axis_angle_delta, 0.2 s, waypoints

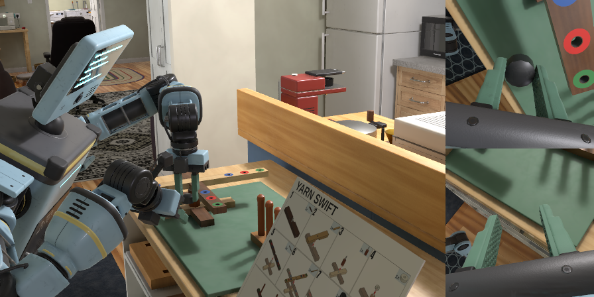R 459 -201 176, 26 72 -64, 94 -35 0, 44. L 460 52 128, 1 -1 -100, 98 -20 1, 31. Base. Camera 664 -1414 682, -7 96 -28, 100 6 -3

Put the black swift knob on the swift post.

right position: 0.0 0.0 0.0; rotation: -0.94 0.08 -0.34 0.1
left position: -1.2 6.3 1.6; rotation: 0.08 0.13 0.99 6.6; gripper: 0.0
base: 0.0 0.0 0.0
